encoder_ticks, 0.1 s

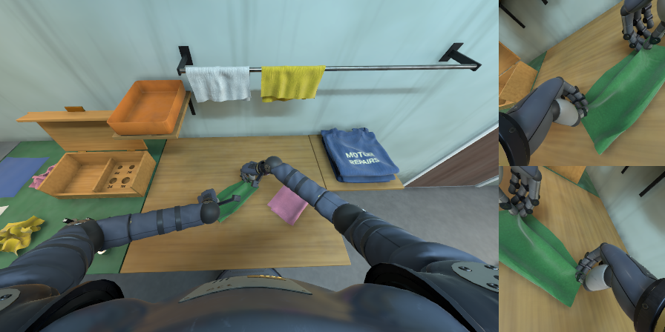R joints 32 15 -51 69 49 -46 -20, 547 -16 833, -2 5 -100, 61 79 3, 0, tips 17 43 122, 21 58 125, 5 58 125, -13 54 122, -28 56 110. L joints 35 35 -86 104 -1 -80 106, 431 136 834, 4 -3 -100, -93 -36 -3, 0, tips 16 -43 122, 21 -57 125, 4 -57 124, -13 -54 122, -28 -56 109. Torso joints 852. Base. Head -3 54. Camera 123 -4 1553, 58 -3 -81, -5 -100 0
2412,2220,1466,2835,2605,1530,1816,0,17,43,122,21,58,125,5,58,125,-13,54,122,-28,56,110,2441,2450,1066,3233,2036,1138,3248,0,16,-43,122,21,-57,125,4,-57,124,-13,-54,122,-28,-56,109,852,0,0,2048,2016,2668

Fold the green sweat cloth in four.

2415,2211,1463,2807,2620,1543,1791,0,17,51,119,21,51,123,4,55,124,-13,54,122,-28,56,110,2431,2444,1066,3214,2026,1147,3258,0,16,-49,119,21,-51,122,4,-56,123,-13,-54,122,-28,-56,109,852,0,0,2048,2017,2668
